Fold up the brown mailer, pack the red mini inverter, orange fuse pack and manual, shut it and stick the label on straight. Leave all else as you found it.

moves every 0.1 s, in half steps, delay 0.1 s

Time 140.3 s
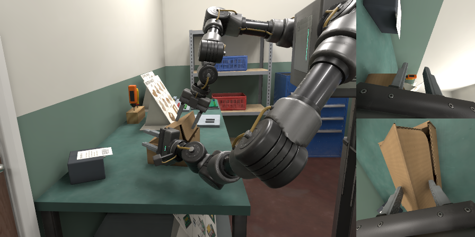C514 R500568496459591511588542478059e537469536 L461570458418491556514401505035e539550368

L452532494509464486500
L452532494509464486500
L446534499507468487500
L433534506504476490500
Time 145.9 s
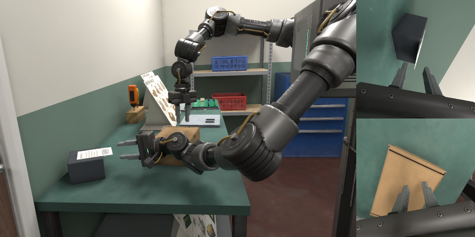C514 R498570514498600499589502545030e539466550 L443579459405514527487401504035e535554384

R488492537501464499500e504504524
R488494537501464499500e504504521
R488492537501464499500e505502523
R488490537500464500500e505504526
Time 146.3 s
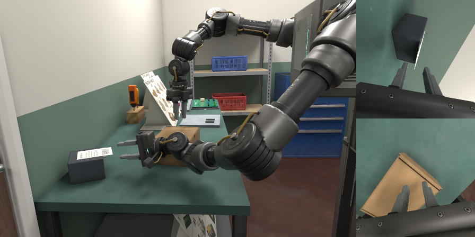C514 R496568522499600500574501567030e540467555 L443579459405514527487401504035e536554384

R490492535500462500500e505504523
R490492538501462499500e505500517
R488490539501462499500e504502516
R488490537500464500500e505502520
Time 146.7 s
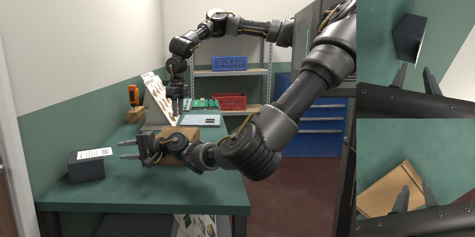C514 R493566530499600500553501585030e541468559 L443579459405514527487401504035e536554384

R488492537500464500500
R488492537501464499500e504498510
R488492534501466499500e504504513
R494496520500478500500
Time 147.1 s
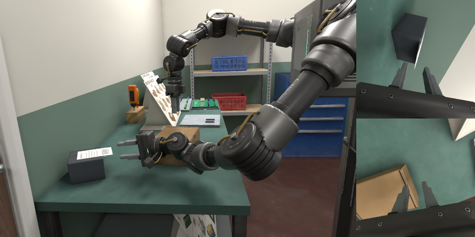C514 R491564538500600500529500596030e542468562 L443579459405514527487401504035e536554384

R498500507500492500500
R501500501
hold
L497500500500500500495
L480502505
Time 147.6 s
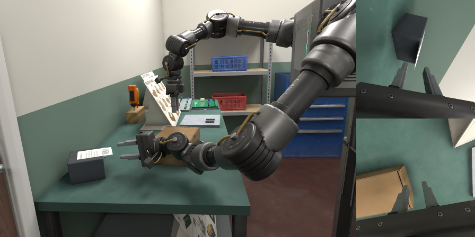C514 R491564539500600500525500597030e542468563 L443579459405514527487401504035e536554384

L462504509
L453506512
L457506511
L473504507
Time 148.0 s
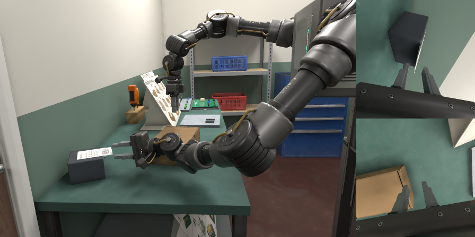C514 R491564539500600500525500597030e542468563 L435580461405514527487401504030e533553391

hold
hold
L503498500500500500482
hold
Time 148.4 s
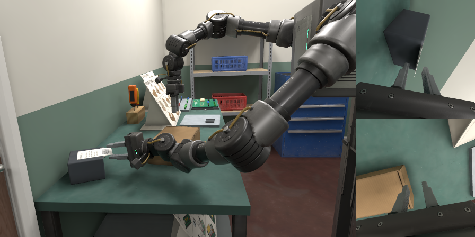C514 R491564539500600500525500597030e542468563 L433581461405514527487401504030e532552392

L500500500
hold
hold
hold
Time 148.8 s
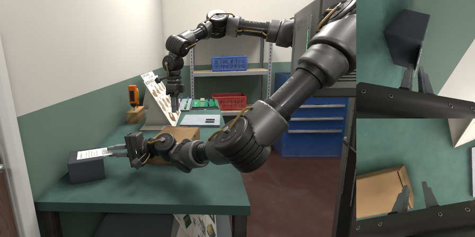C514 R491564539500600500525500597030e542468563 L433581461405514527487401504012e532552392

L500500500500500500488
hold
hold
hold
